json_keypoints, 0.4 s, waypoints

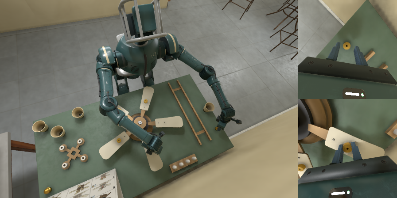R 609 -128 112, 0 0 -100, 75 66 0, 25. L 660 430 61, 29 18 -94, 52 -85 0, 43. Base. Camera 653 -261 1024, -36 25 -90, 37 92 11
{"right": {"points": [608.9, -128.3, 231.6, 592.4, -142.8, 111.5, 626.2, -113.0, 111.7]}, "left": {"points": [625.3, 408.1, 173.6, 676.5, 402.9, 60.6, 643.5, 456.8, 60.9]}, "base": [0.0, 0.0, 0.000]}

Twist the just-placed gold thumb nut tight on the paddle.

{"right": {"points": [608.6, -128.9, 231.5, 598.8, -126.4, 111.5, 618.4, -130.9, 111.5]}, "left": {"points": [625.1, 408.1, 173.9, 676.3, 402.9, 61.0, 643.3, 456.8, 61.2]}, "base": [-0.1, -0.1, 0.000]}
